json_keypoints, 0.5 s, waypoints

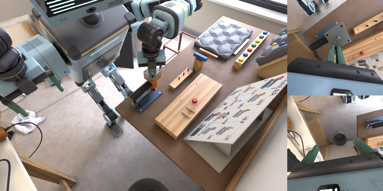R 341 -344 363, 0 0 -100, 0 100 0, 110. L 418 56 190, 0 0 -100, 69 72 0, 7. Base. Camera 787 -312 768, -45 37 -82, 71 69 -8
{"right": {"points": [340.7, -344.3, 482.6, 340.8, -409.2, 362.6, 341.0, -279.2, 362.7]}, "left": {"points": [418.0, 56.7, 309.9, 426.8, 65.9, 189.8, 408.4, 46.6, 189.9]}, "base": [0.0, 0.0, 0.000]}

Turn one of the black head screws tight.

{"right": {"points": [340.0, -343.9, 482.7, 340.1, -408.9, 362.7, 340.2, -278.9, 362.7]}, "left": {"points": [416.7, 57.3, 310.8, 425.8, 54.3, 190.8, 406.5, 59.6, 190.8]}, "base": [-0.1, 0.2, 0.000]}
